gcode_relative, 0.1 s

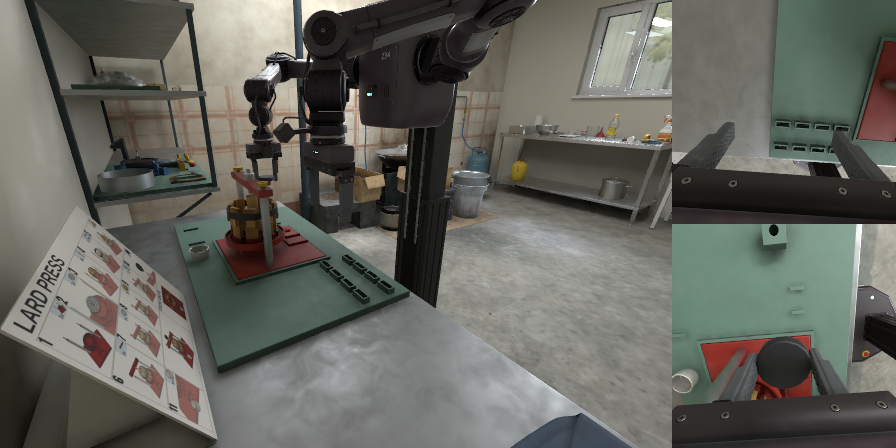R 447 -218 206, 0 0 -100, -100 0 0, 56. L 505 330 264, 0 0 -100, 0 -100 0, 110. Base. Camera 785 830 451, -48 -80 -36, -86 51 0

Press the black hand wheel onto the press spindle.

T1 G91 G1 X8.8 Y15.1 Z19.8 A0.0 B0.0 C0.0 S46.4
